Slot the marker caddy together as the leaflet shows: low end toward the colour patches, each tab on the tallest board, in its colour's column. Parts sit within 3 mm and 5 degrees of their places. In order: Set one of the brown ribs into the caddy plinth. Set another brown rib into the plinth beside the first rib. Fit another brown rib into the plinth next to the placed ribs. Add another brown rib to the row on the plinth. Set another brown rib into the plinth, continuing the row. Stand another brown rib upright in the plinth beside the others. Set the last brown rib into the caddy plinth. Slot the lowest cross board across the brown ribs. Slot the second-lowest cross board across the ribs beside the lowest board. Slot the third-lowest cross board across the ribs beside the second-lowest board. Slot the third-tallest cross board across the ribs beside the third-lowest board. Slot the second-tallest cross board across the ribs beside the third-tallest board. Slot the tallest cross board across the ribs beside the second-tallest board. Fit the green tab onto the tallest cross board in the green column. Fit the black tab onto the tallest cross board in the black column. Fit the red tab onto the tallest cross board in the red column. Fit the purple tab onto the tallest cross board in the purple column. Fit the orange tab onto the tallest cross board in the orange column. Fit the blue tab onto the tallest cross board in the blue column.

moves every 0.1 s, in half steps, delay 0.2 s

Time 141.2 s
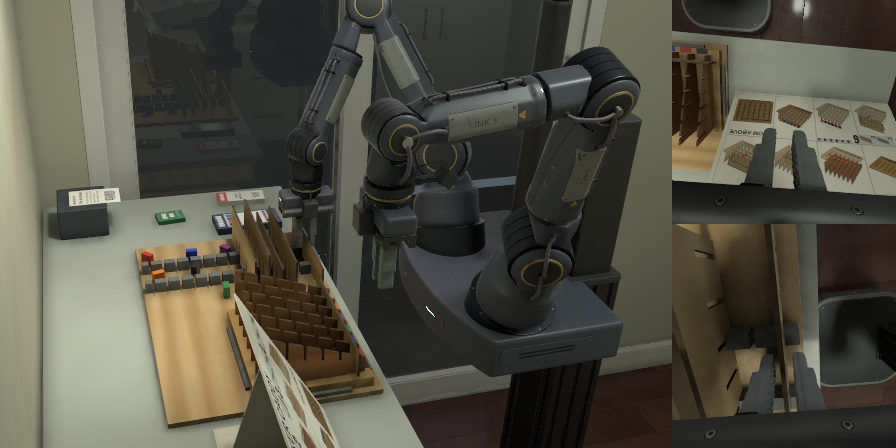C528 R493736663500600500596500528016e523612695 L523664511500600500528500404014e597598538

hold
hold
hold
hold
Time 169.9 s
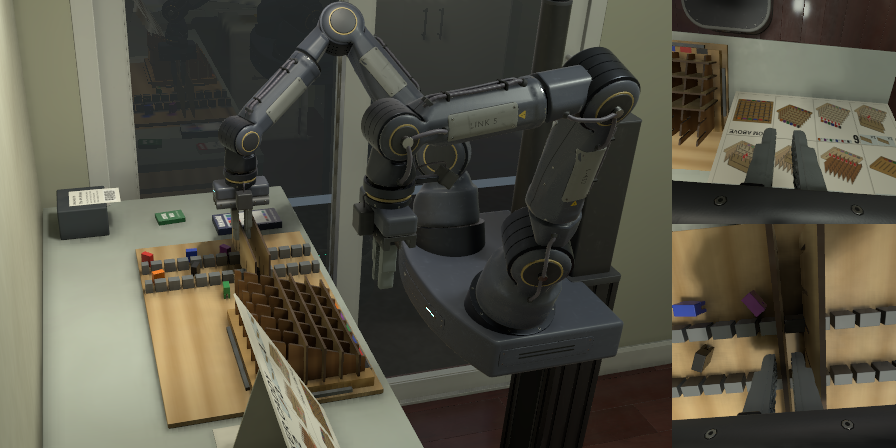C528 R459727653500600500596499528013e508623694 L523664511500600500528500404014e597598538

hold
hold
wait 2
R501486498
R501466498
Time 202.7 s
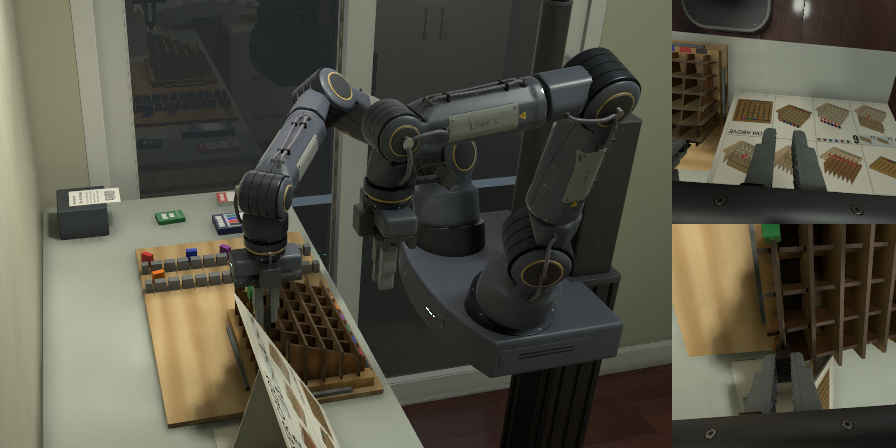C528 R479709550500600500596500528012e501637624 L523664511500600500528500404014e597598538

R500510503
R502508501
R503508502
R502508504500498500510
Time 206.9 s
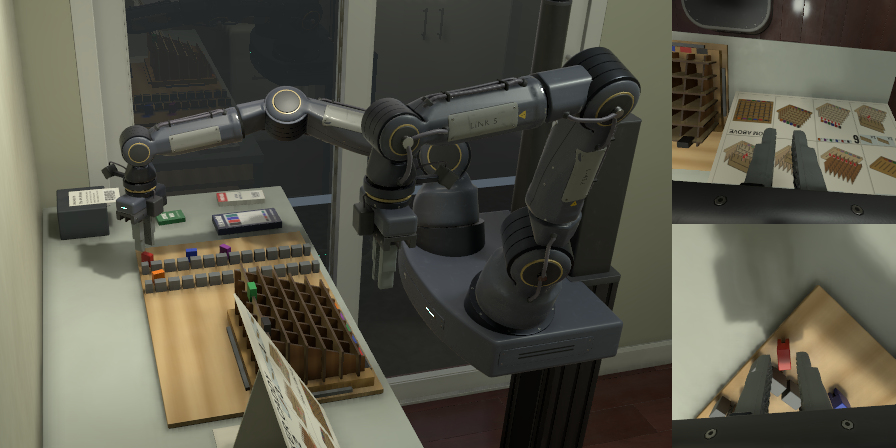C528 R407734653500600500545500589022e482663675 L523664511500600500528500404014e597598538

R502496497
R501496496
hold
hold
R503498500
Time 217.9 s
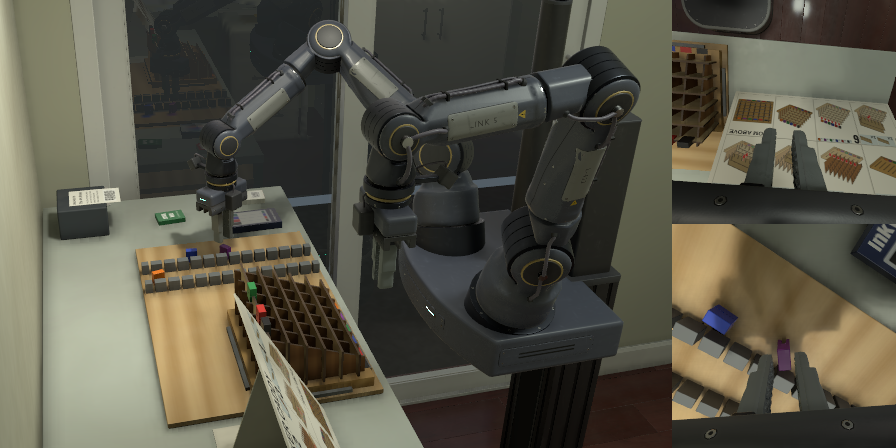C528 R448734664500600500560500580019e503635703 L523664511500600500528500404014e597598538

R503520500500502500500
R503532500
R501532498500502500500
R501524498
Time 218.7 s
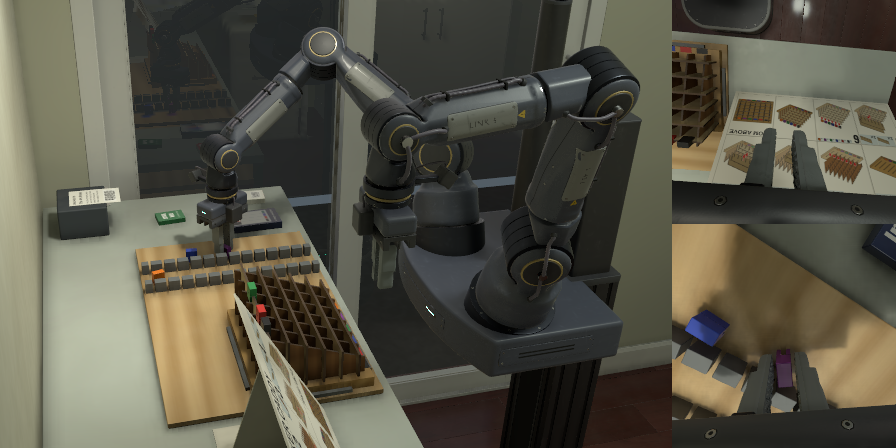C528 R448741663501600500561499579019e500639702 L523664511500600500528500404014e597598538

hold
R500498500
hold
hold
R503498500
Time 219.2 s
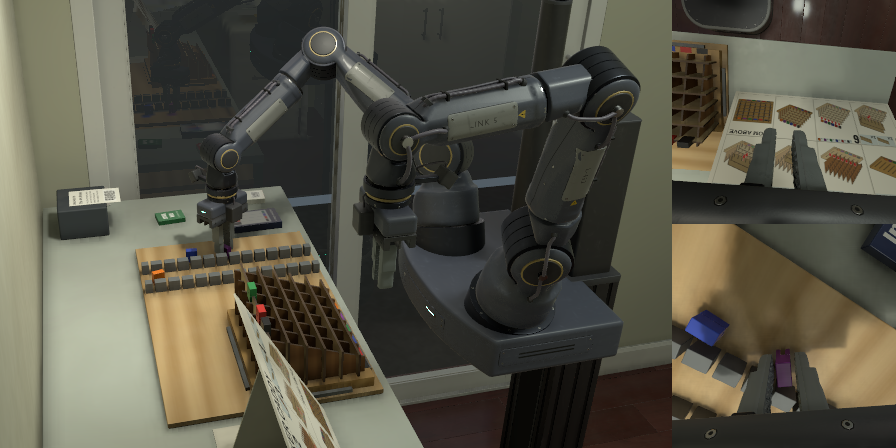C528 R448741663501600500561499579014e500639702 L523664511500600500528500404014e597598538

hold
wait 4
R502500497
hold
hold
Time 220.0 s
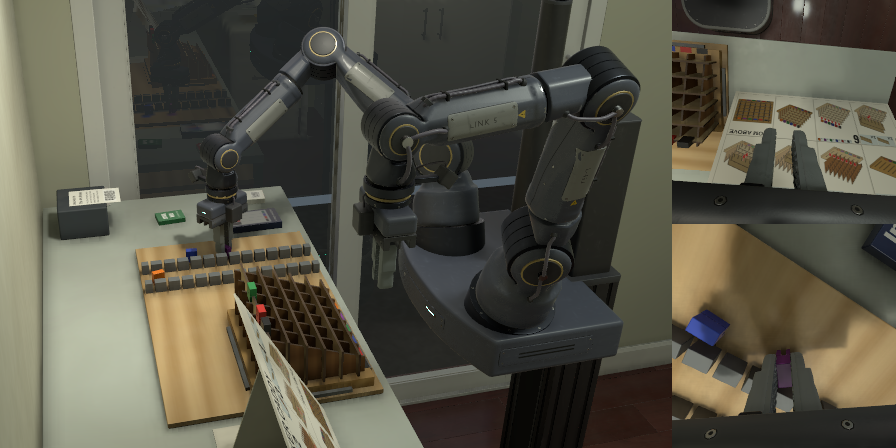C528 R448741663501600500561499579012e500639702 L523664511500600500528500404014e597598538

hold
R503484500
R503466500
R502436497
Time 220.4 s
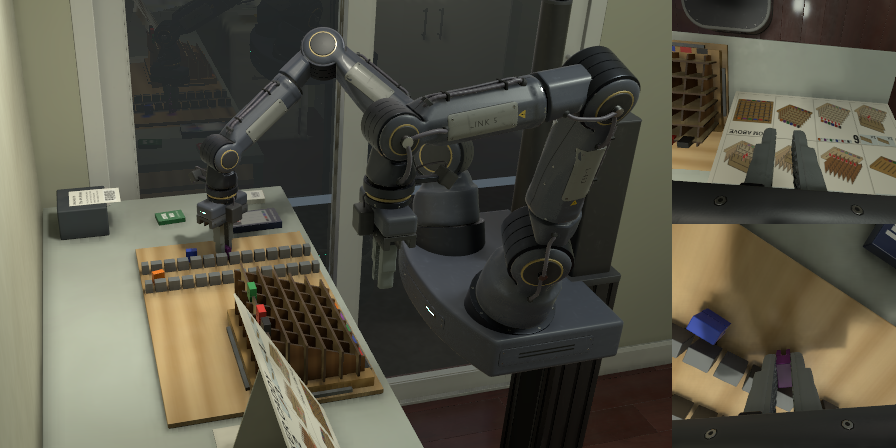C528 R448741663501600500561499579012e500639702 L523664511500600500528500404014e597598538

R506410489500502500500e528460500
R510390465500508500500e530452488
R519384438500516500500
R526394403500522500500
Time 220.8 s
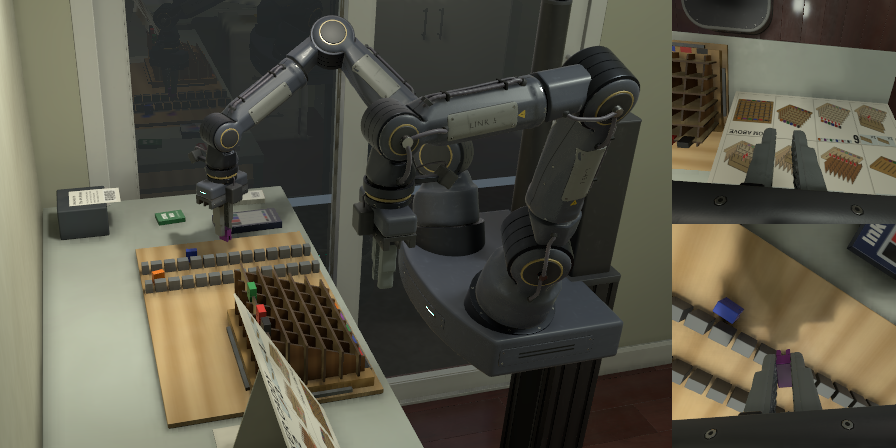C528 R449723660500600500563500578012e506630701 L523664511500600500528500404014e597598538

R532414383500528500500
R536444372498530499500
R537468368498532499500
R536490368498532499500e465506428
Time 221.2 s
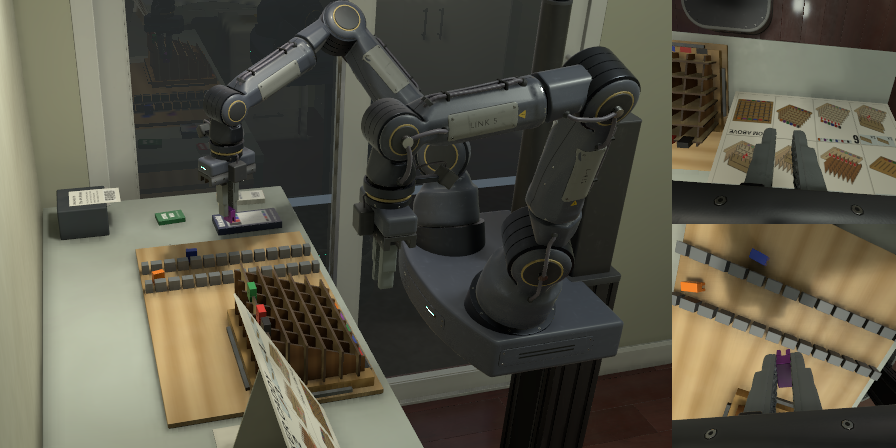C528 R454706640500600500575500566012e508622693 L523664511500600500528500404014e597598538

R536496368500530500500e464512423
R535500369500530500500
R534500374500530500500
R533502388500528500500
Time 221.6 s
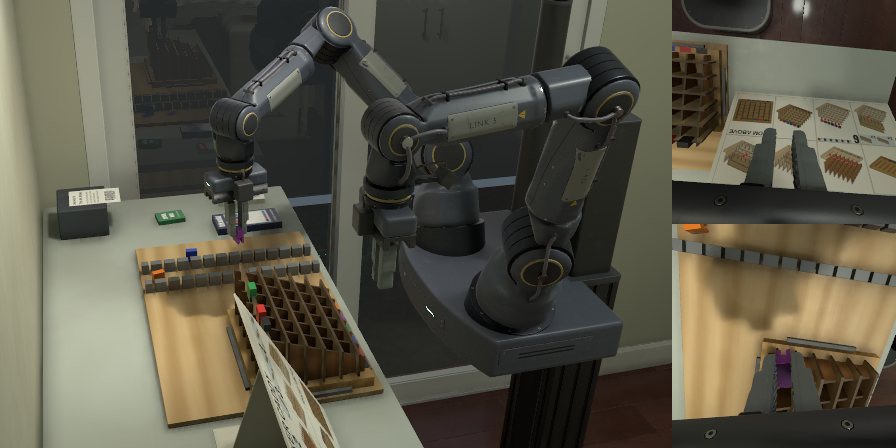C528 R462703612500600500588500548012e503622678 L523664511500600500528500404014e597598538

R528506404497524500500
R517516437497516500500
R509522469
R505516491500502500500
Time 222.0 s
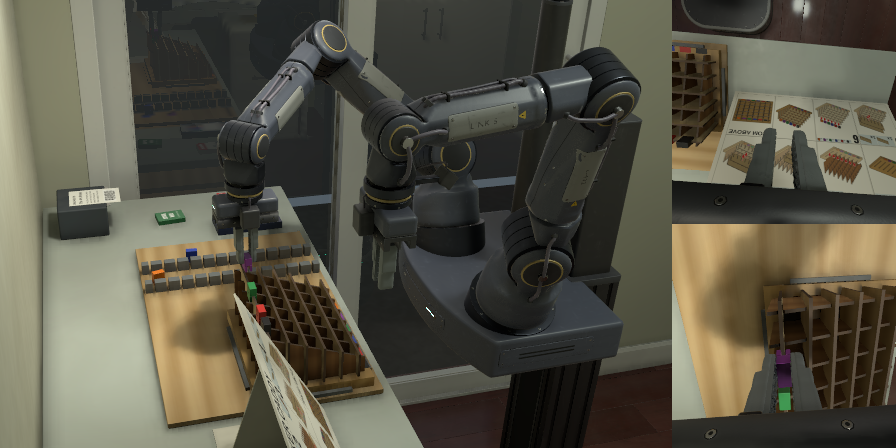C528 R468705589500600500595500531012e499624660 L523664511500600500528500404014e597598538

hold
hold
hold
hold
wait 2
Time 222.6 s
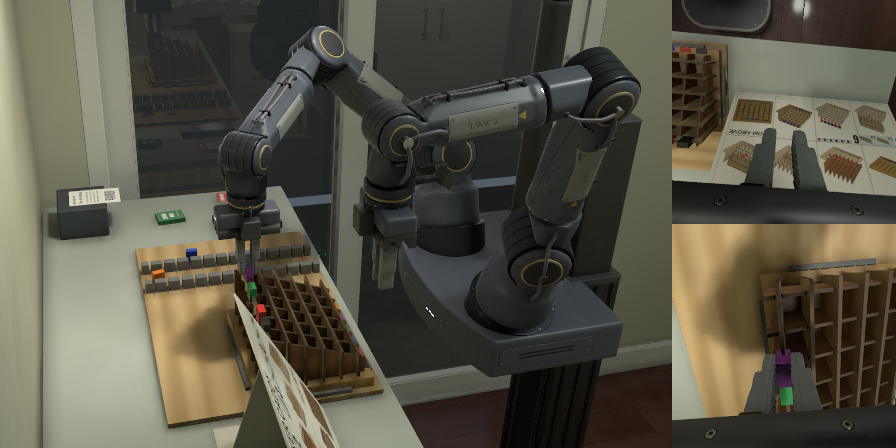C528 R468707587500600500596500529012e498626656 L523664511500600500528500404014e597598538

R502500504
hold
R500498503
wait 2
R503502502
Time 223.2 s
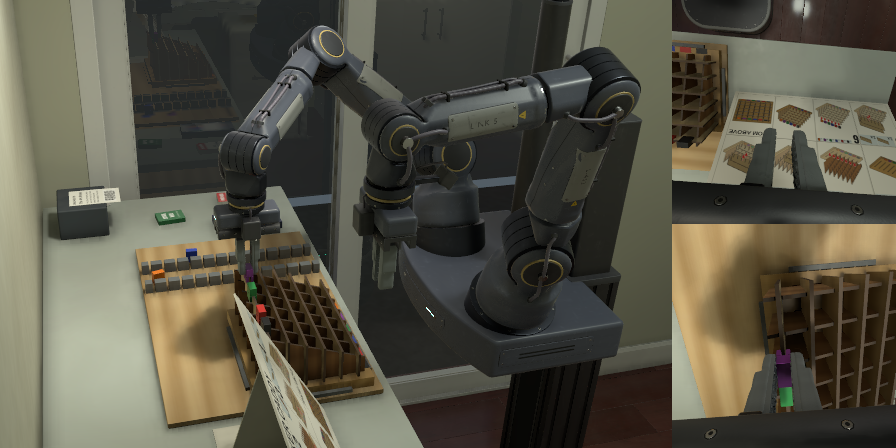C528 R468708587500600500596500529012e498626656 L523664511500600500528500404014e597598538

R502506504
R500508503500502500500
R500510503
R502510501
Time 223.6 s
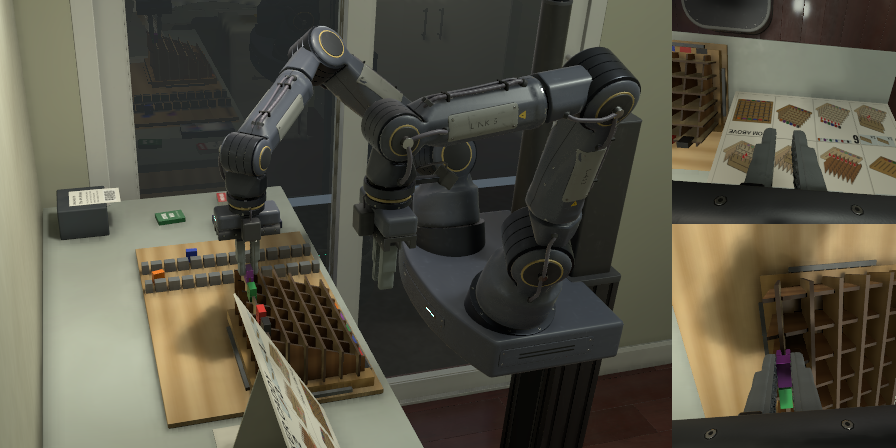C528 R468708588500600500596500529012e498626656 L523664511500600500528500404014e597598538

R503510502
R502508501
R500508503
R500508503
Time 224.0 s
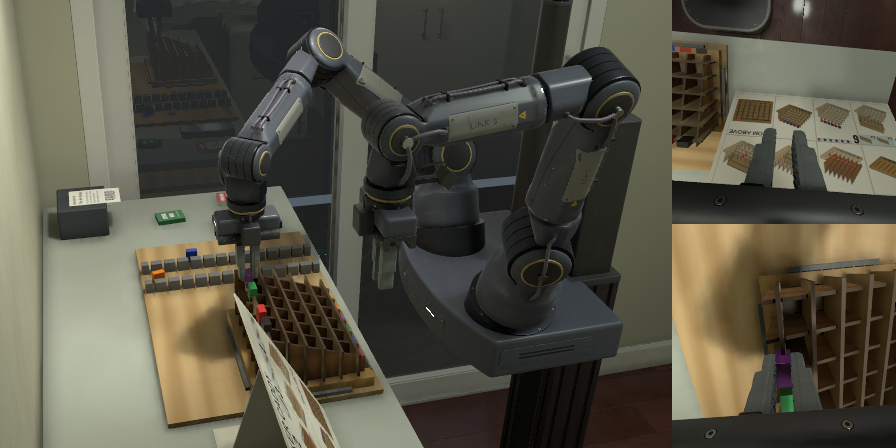C528 R468711588500600500596500528012e497627656 L523664511500600500528500404014e597598538

R502508501499500502510
R502506501
hold
hold
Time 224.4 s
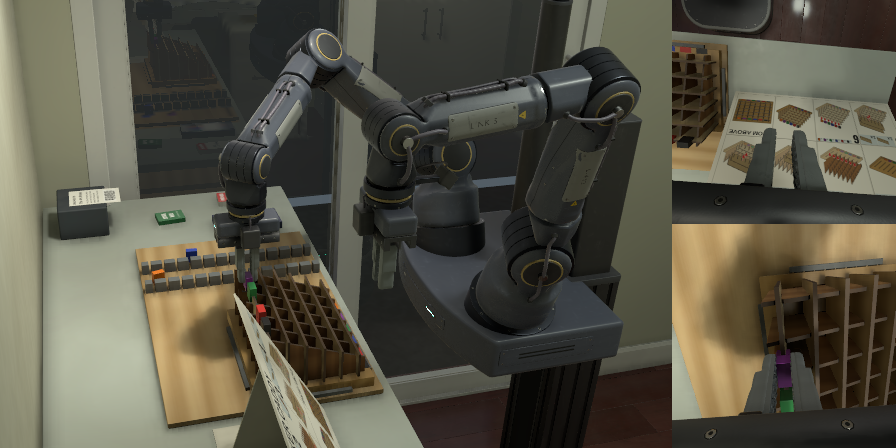C528 R468712588500600499596500528014e497627656 L523664511500600500528500404014e597598538

hold
hold
R503482502
R502468501
R502460501
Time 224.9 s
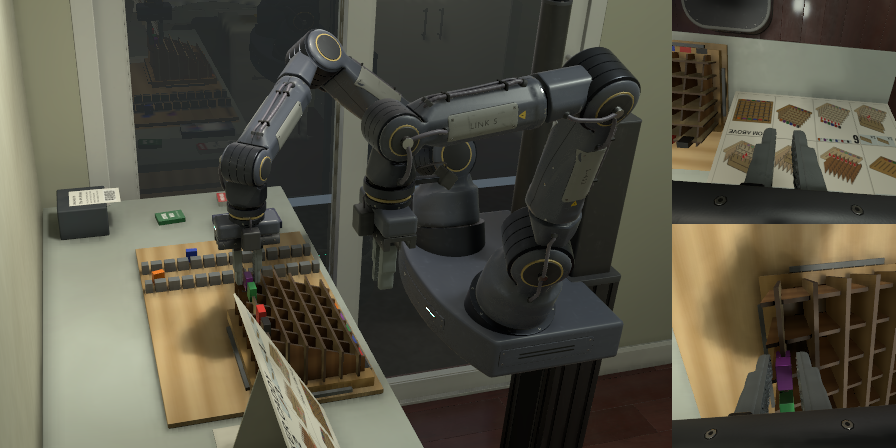C528 R468713588500600499596500528022e497628656 L523664511500600500528500404014e597598538

R499460504500502500495
R486472517500512500500
R469488532500524500500e498502516
R449498554501540498500e493508525
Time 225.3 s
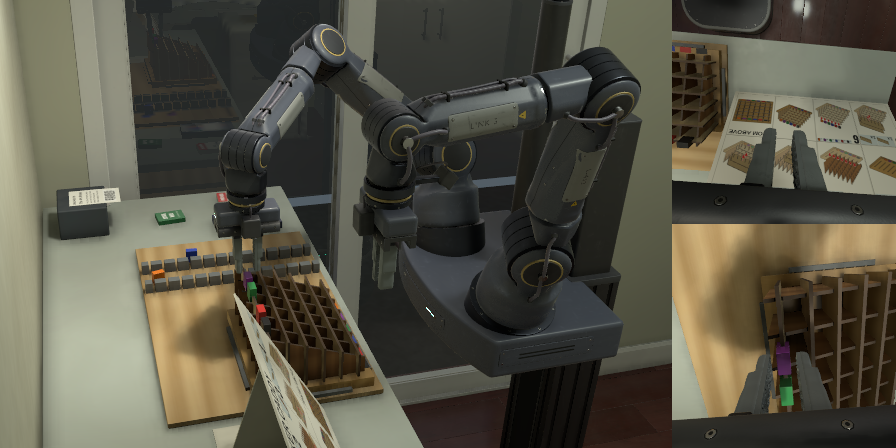C528 R468706588500600500596500528022e499625657 L523664511500600500528500404014e597598538

R432500569500552500500
R421498580500562500500
R419500582500564500500
R417514585500564500500
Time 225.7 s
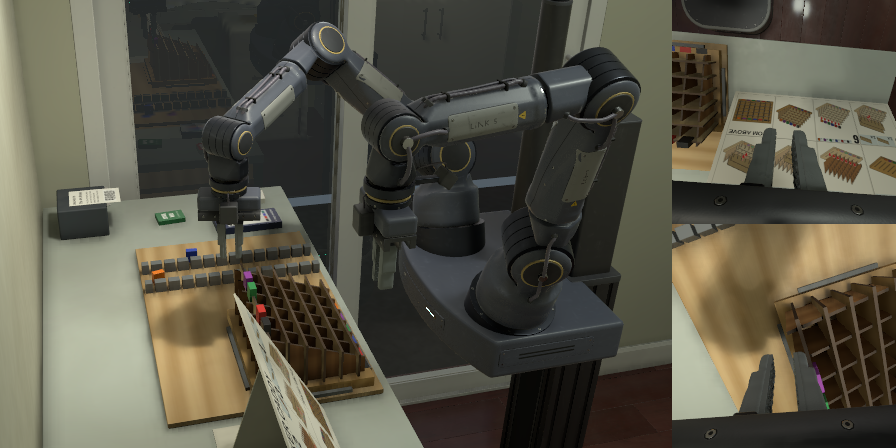C528 R458705598500600500600500501017e498625662 L523664511500600500528500404014e597598538

R418534583502564501500
R415564583502566501500
R418588580500564500500
R423600577500560500500
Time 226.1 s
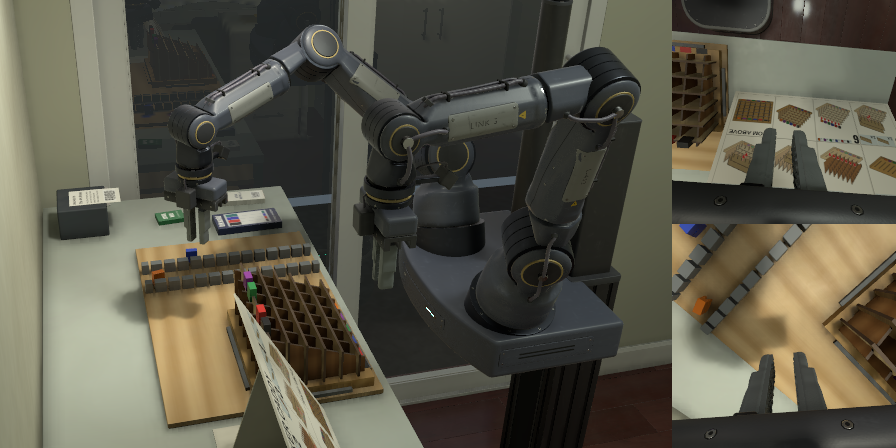C528 R440708615500600500589500455017e496629666 L523664511500600500528500404014e597598538

R430598572500554500500e461580507
R452572551500538503500e471562505
R472546532500524503500
R487520513500512503500
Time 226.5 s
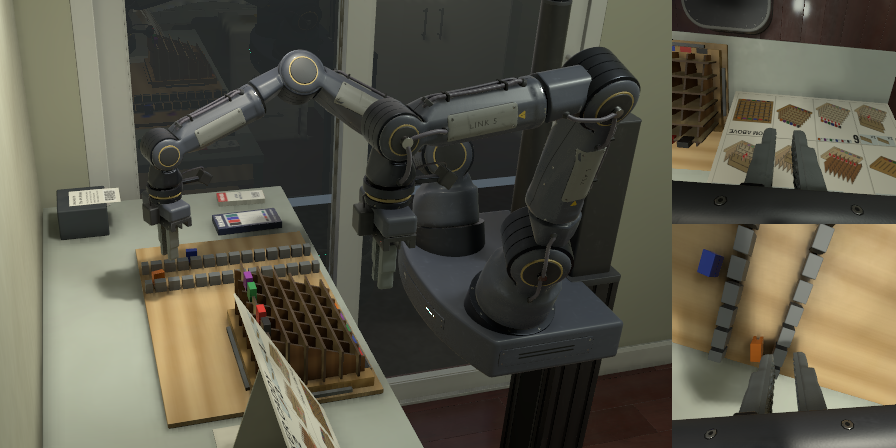C528 R423727631501600500562499421017e487643667 L523664511500600500528500404014e597598538

hold
R503498500500500500500
hold
R503500500
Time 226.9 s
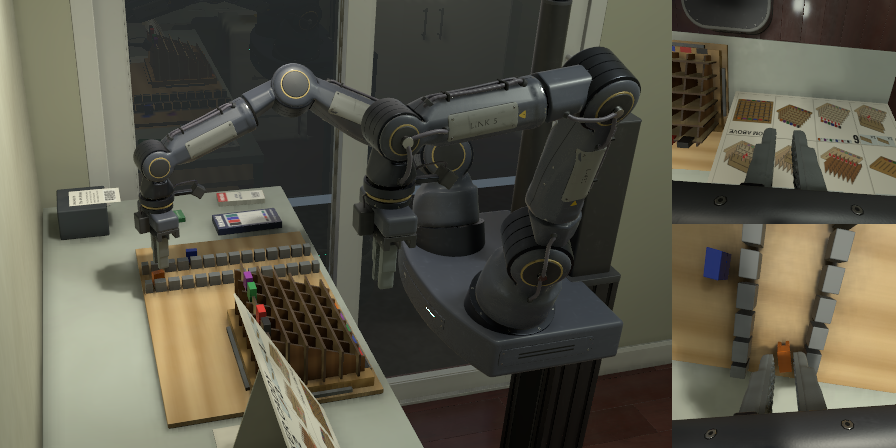C528 R419734635500600500552500415017e485648668 L523664511500600500528500404014e597598538

R503512500
R502526501
R502534501500498500500
R502530501
R503518500
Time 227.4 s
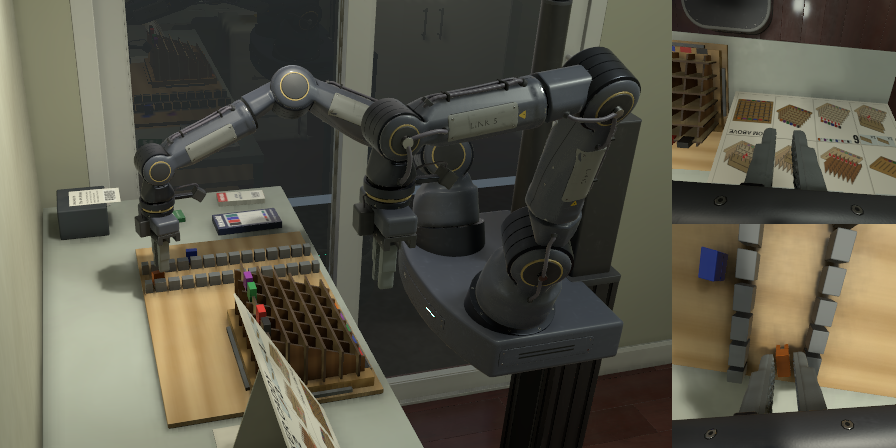C528 R419737635500600500552500415017e485650668 L523664511500600500528500404014e597598538

hold
hold
R502498501500500500483
hold
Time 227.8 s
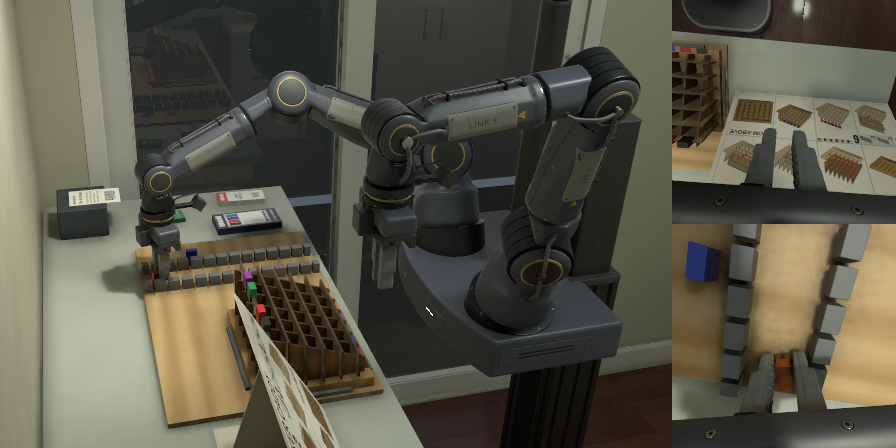C528 R419741635500600500553500415017e484652667 L523664511500600500528500404014e597598538

hold
hold
hold
hold
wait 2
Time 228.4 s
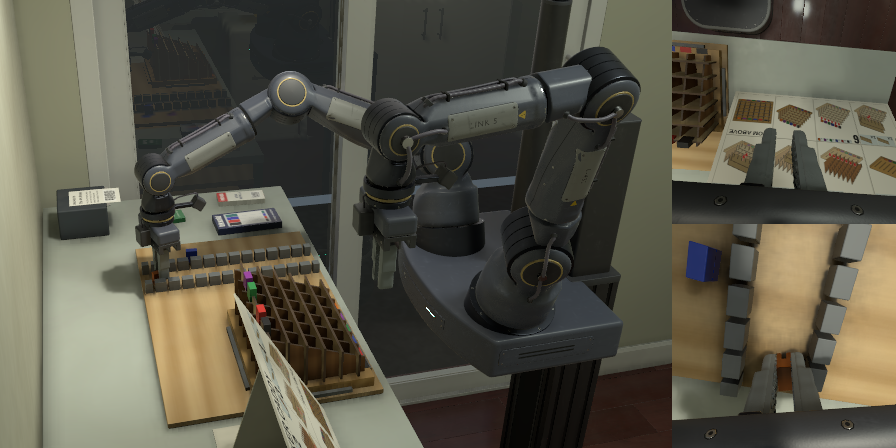C528 R419741635500600500553500415012e484652667 L523664511500600500528500404014e597598538

hold
hold
R503498500
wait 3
R501484498
R503466500
R509434495500494500500
R520412488500486500500
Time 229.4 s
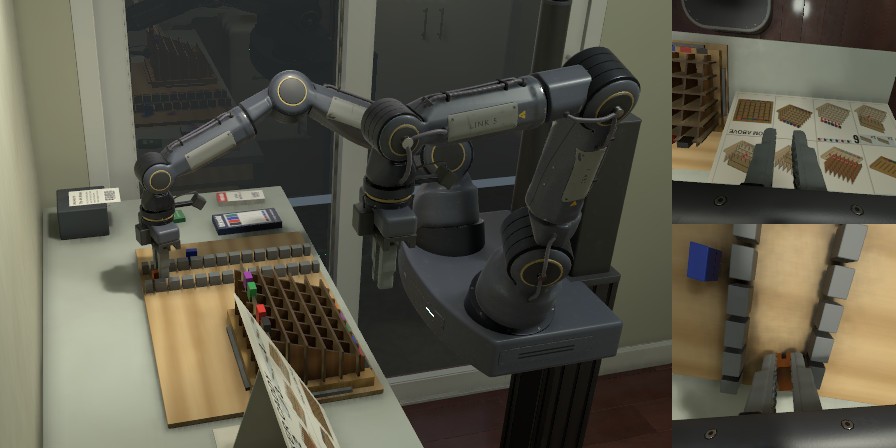C528 R419739634500600500553500415012e484651667 L523664511500600500528500404014e597598538

R541390468500468500500
R563386450500450500500
R585398432500432500500e540430504
R601420419500420500500e537442504
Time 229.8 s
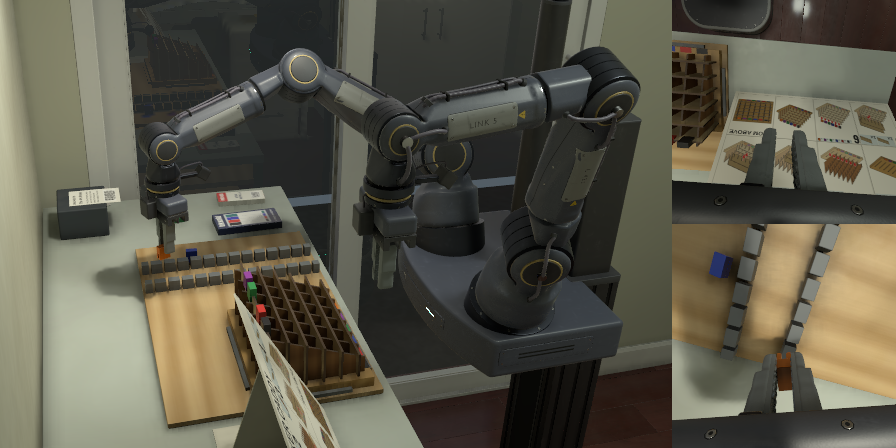C528 R425720630500600500566500425012e489640668 L523664511500600500528500404014e597598538

R606454418501416498500
R605478417501416498500
R602494417498418499500
R597498424498424499500
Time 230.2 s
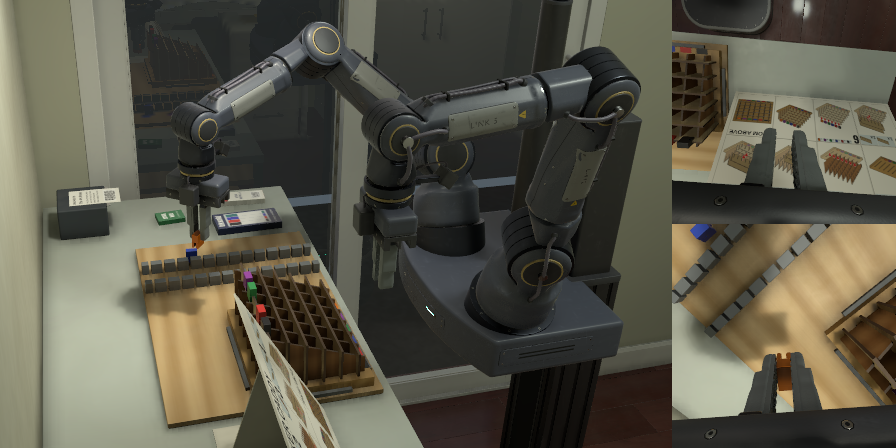C528 R445706614500600501596500473012e497627669 L523664511500600500528500404014e597598538

R579498440500440500500
R551500462500460500500
R529506480498478499500
R512512492
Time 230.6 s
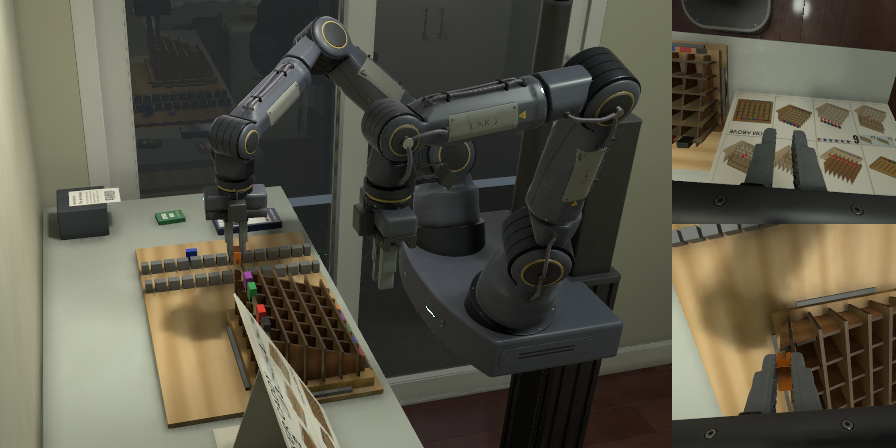C528 R464706598500600501597500525012e500623664 L523664511500600500528500404014e597598538

hold
R500504503500500500500
hold
hold
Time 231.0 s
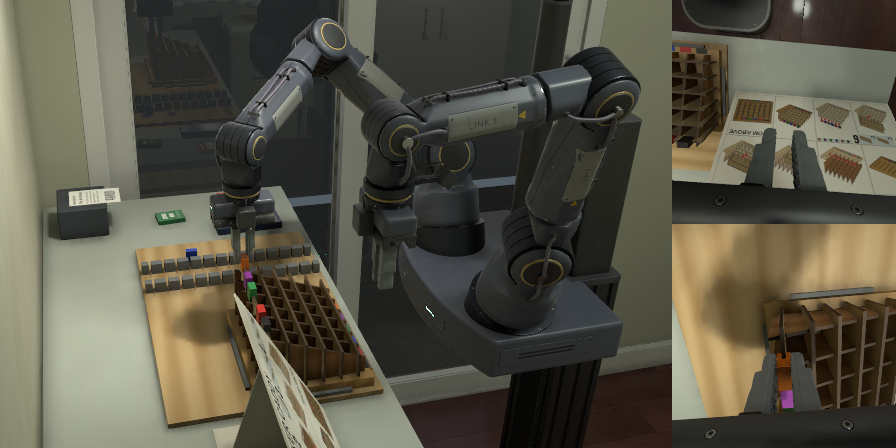C528 R465708597500600500596500529012e499624664 L523664511500600500528500404014e597598538

hold
R503500502
R502504504502500501500
R502508504
R502508501
R502508501
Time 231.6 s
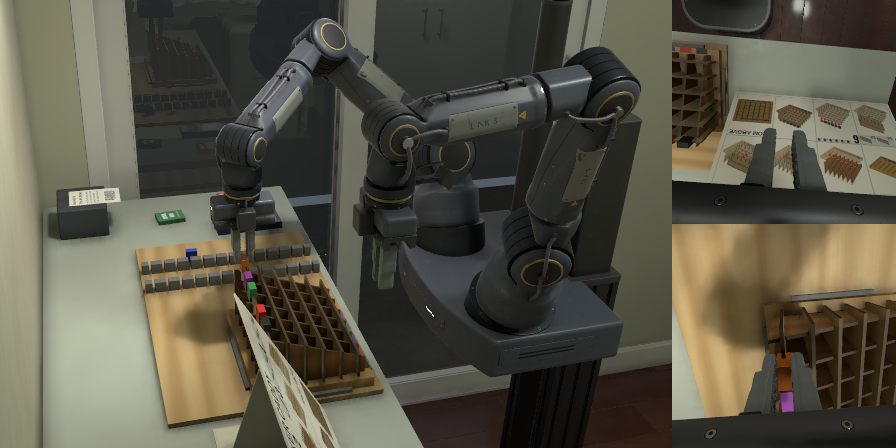C528 R465709598500600501596500529012e499624663 L523664511500600500528500404014e597598538

R502510501
R502510501
R502510501
R502508501
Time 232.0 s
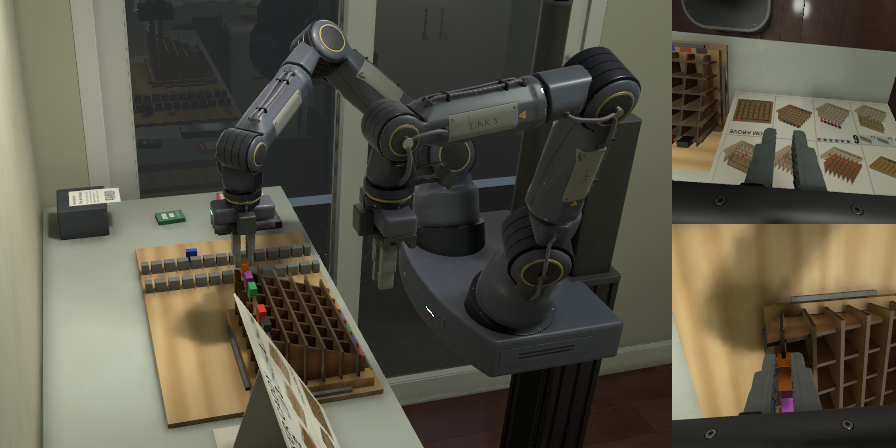C528 R465711597500600501596500529012e498625663 L523664511500600500528500404014e597598538

R500508503500500500510
hold
hold
hold
